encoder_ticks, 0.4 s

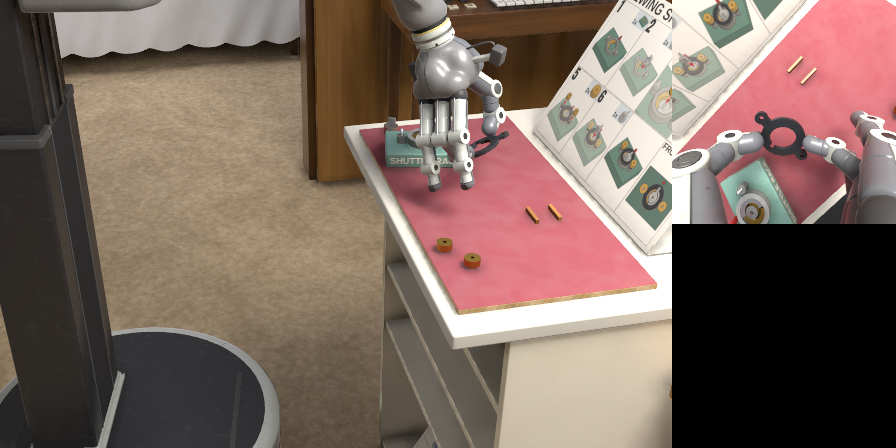R joints -41 83 -65 114 -42 -63 -120, 634 -124 87, 41 -10 -91, -59 -78 -18, 47, tips 0 -37 159, 30 95 176, 0 33 161, -30 95 176. Torso joints 913. Base. Camera 386 -1414 717, 2 86 -51, 100 -2 -1
1579,2994,1307,3346,1565,1328,687,47,0,-37,159,30,95,176,0,33,161,-30,95,176,913,0,0,2048

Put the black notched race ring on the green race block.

1550,2920,1327,3311,1293,1268,994,32,0,-30,156,30,95,176,0,23,157,-30,95,176,910,0,0,2048
